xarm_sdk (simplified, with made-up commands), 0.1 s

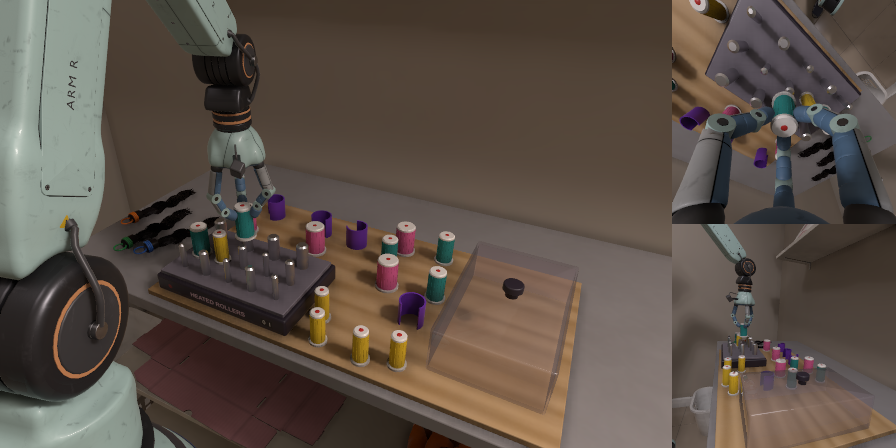R 407 44 172, 1 0 -100, -2 100 0, 26, tips 0 -21 146, 19 10 146, -18 10 146. Base. Camera -234 -344 578, 81 27 -51, 32 -95 0
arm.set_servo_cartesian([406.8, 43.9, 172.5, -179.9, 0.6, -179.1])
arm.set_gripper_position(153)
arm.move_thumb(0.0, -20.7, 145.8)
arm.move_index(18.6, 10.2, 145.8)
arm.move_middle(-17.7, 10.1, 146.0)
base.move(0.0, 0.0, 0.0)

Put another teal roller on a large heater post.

arm.set_servo_cartesian([394.3, 44.3, 170.1, -179.9, 0.2, -179.1])
arm.set_gripper_position(64)
arm.move_thumb(0.0, -12.5, 142.5)
arm.move_index(7.6, 4.2, 140.8)
arm.move_middle(-6.8, 4.1, 141.0)
base.move(-0.1, -0.2, 0.0)
